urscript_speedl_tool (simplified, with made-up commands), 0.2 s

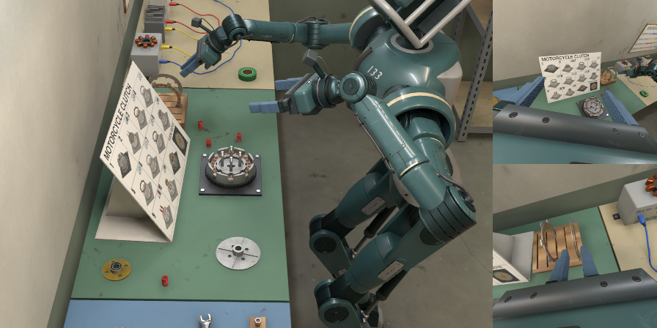R -155 1102 1791, -71 71 -1, -1 1 100, 22. L 71 820 1236, -83 38 42, 48 8 87, 110. Base. Camera 1236, 2 63 77, 100 -3 0

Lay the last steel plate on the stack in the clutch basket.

right: speedl(in_tool([-0.005, -0.001, 0.067, 0.01, -0.01, 0.01]), a=5)
right: rq_move(203)
left: speedl(in_tool([0.000, 0.000, 0.000, 0.00, 0.00, 0.00]), a=5)
left: rq_move(0)
set_base([0.000, 0.000, 0.00])
